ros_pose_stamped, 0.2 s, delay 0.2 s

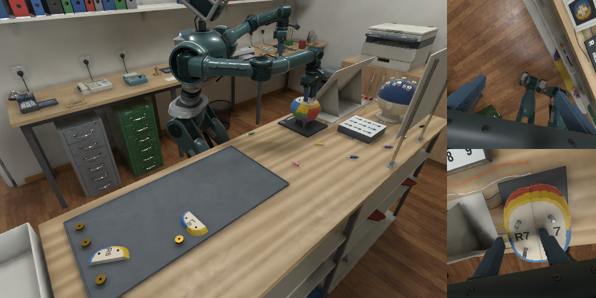R 568 28 155, 7 10 -99, -55 -83 -12, 56. L 368 331 284, 0 0 -100, 19 -98 0, 110. Base. Camera 530 -1223 642, -26 79 -56, 95 31 -2
right_pose: {position: {x: 0.5678, y: 0.0284, z: 0.1546}, orientation: {x: -0.956, y: 0.287, z: -0.018, w: 0.059}}
right_gripper: {position: 0.0556}
left_pose: {position: {x: 0.3679, y: 0.3312, z: 0.2838}, orientation: {x: -0.995, y: -0.095, z: -0.001, w: 0.000}}
left_gripper: {position: 0.1100}
base: {forward: 0.0000, left: 0.0000, turn_left: 0.000}

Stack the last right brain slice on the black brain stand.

right_pose: {position: {x: 0.5673, y: 0.0262, z: 0.1626}, orientation: {x: -0.956, y: 0.288, z: -0.018, w: 0.059}}
right_gripper: {position: 0.0635}
left_pose: {position: {x: 0.3679, y: 0.3311, z: 0.2840}, orientation: {x: -0.995, y: -0.095, z: -0.001, w: 0.000}}
base: {forward: 0.0000, left: -0.0001, turn_left: 0.000}
